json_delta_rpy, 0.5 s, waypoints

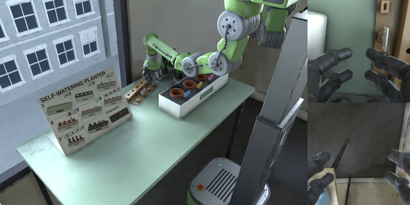R 249 -569 1057, -1 -1 -100, 100 0 -1, 77, tips 18 -46 147, 18 47 147, -18 47 147, -18 -47 147. L 560 145 924, -1 0 -100, 98 20 -1, 18, tips 19 17 146, 18 -17 146, -18 -16 146, -18 17 146. Base. Camera -309 1069 1744, 54 -58 -61, -73 -68 0

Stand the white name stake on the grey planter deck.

{"right": {"position": {"x": 0.2, "y": 0.1, "z": 0.0}, "thumb": {"thumb_x": -0.2, "thumb_y": -0.2, "thumb_z": 0.0}, "index": {"index_x": 0.0, "index_y": -0.3, "index_z": 0.0}, "middle": {"middle_x": 0.0, "middle_y": 0.5, "middle_z": -0.1}, "ring": {"ring_x": 0.0, "ring_y": 0.3, "ring_z": 0.0}}, "left": {"position": {"x": 50.3, "y": 32.1, "z": -35.5}, "rotation": {"roll": 0.3, "pitch": -0.8, "yaw": 2.3}, "thumb": {"thumb_x": 0.0, "thumb_y": -0.3, "thumb_z": 0.0}, "index": {"index_x": 0.0, "index_y": 0.4, "index_z": -0.1}, "middle": {"middle_x": 0.0, "middle_y": 0.0, "middle_z": -0.1}, "ring": {"ring_x": 0.0, "ring_y": -0.8, "ring_z": -0.1}}, "base": {"forward": 0.1, "left": 0.0, "turn_left": 0.0}}
